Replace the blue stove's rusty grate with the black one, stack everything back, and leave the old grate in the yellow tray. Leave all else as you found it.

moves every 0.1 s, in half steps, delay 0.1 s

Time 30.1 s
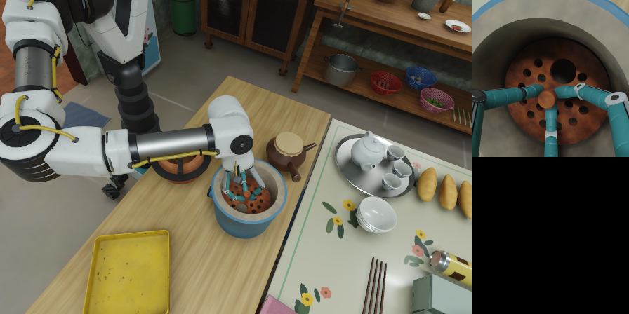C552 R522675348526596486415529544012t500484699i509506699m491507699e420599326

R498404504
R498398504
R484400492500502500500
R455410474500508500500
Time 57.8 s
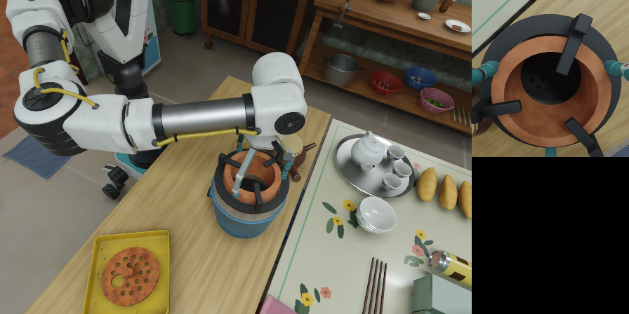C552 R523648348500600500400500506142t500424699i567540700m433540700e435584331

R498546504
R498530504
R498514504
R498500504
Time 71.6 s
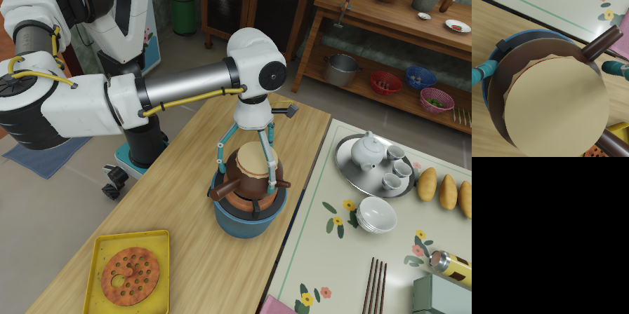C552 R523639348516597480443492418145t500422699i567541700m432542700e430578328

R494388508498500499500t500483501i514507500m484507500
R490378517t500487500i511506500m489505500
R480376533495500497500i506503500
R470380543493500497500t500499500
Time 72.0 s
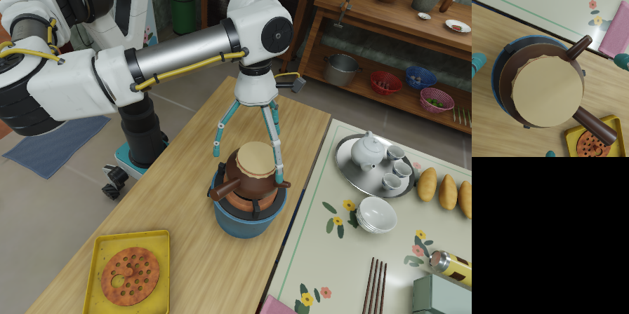C552 R522622349516596479443492418175t500404699i582548700m416549700e430571329

R461390553492500494500e485436508
R459402553492500494500e480428510
R461416550492500494500e476422513
R466428543e478430514
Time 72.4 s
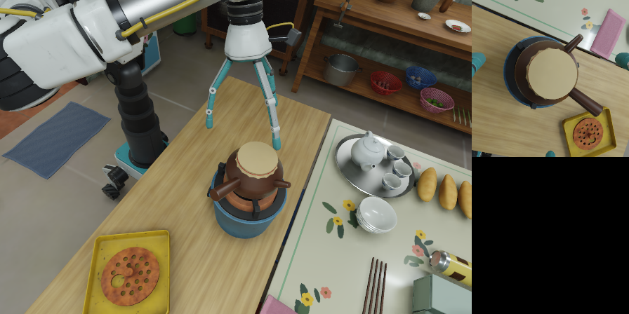C552 R516605356520595475443490419175t500404700i583549700m416549700e429561331

R474444536496500498500e483448512
R480460528e489468508
R490476517
hold
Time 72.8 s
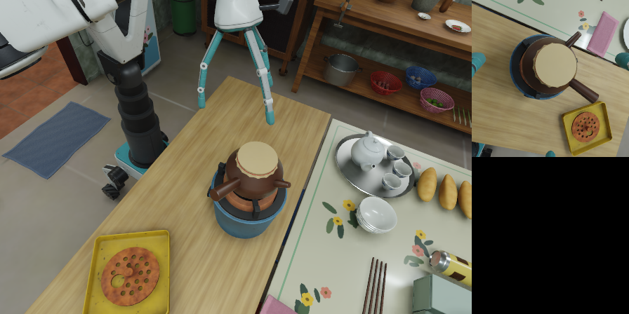C552 R512596361521594473443489419175t500404700i583549700m416549700e426551333

R497494505
hold
hold
hold
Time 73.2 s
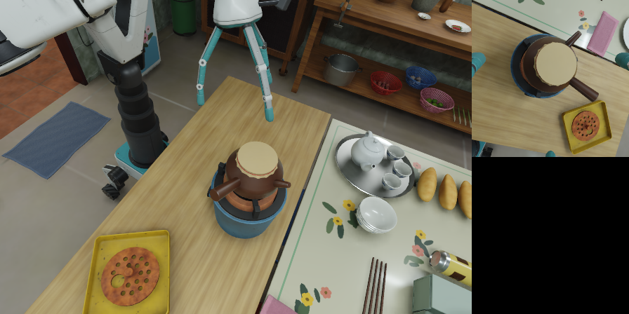C552 R512595362521594473443489419175t500404700i583549700m416549700e426550334

hold
hold
hold
hold
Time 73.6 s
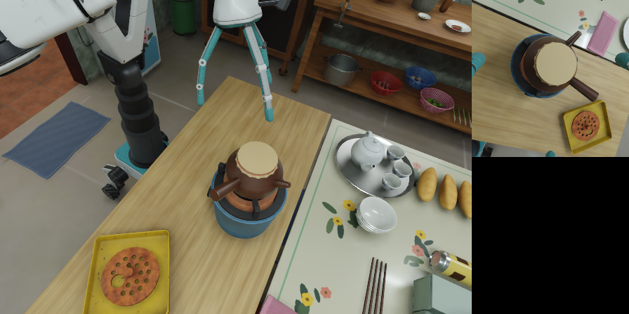C552 R512595362521594473443489419175t500404700i583549700m416549700e426550334

done
